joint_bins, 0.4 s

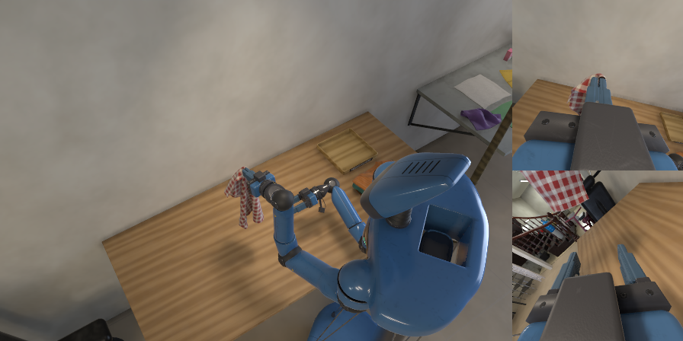R joints 37 -5 116 79 -91 -41, 472 -240 1073, 64 74 -19, 61 -64 -46, 67. L joints -28 53 124 1 -102 0, 591 -61 1471, 85 -47 -26, -48 -88 0, 2. Torso joints 737. Base. Camera 94 866 2741, 28 -58 -77, -91 -41 -3

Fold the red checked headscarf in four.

120 132 110 158 142 153 182 132 138 123 141 128 128 0 128 128 128 128
